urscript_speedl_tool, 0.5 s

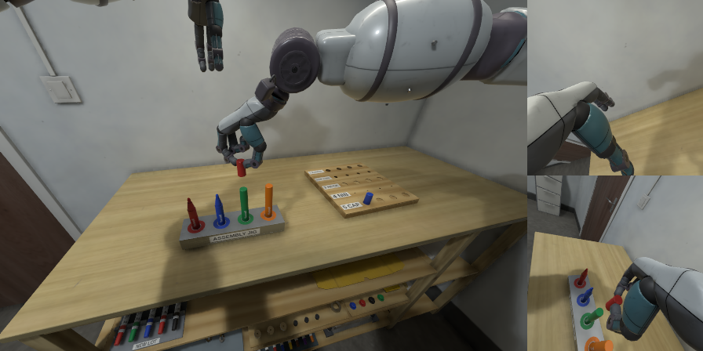R -57 210 397, 1 100 -1, -87 1 50, 7, tips 24 37 133, 27 73 135, 9 55 79. L -136 -14 555, 0 100 0, 41 0 -91, 119, tips 22 14 152, 30 -130 154, 6 -130 154. Base. Camera 1262, 0 52 86, 100 0 0

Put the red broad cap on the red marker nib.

speedl(in_tool([0.141, 0.157, -0.004, 0.00, 0.00, 0.00]), a=5) # right
rq_move(255) # right
set_thumb([0.000, 0.000, 0.000]) # right
set_index([0.000, 0.000, 0.000]) # right
set_middle([0.000, 0.000, 0.000]) # right
speedl(in_tool([0.000, 0.000, 0.000, 0.00, 0.00, 0.00]), a=5) # left
rq_move(0) # left
set_thumb([0.000, 0.000, 0.000]) # left
set_index([0.000, 0.000, 0.000]) # left
set_middle([0.000, 0.000, 0.000]) # left
set_base([0.000, 0.000, 0.000])
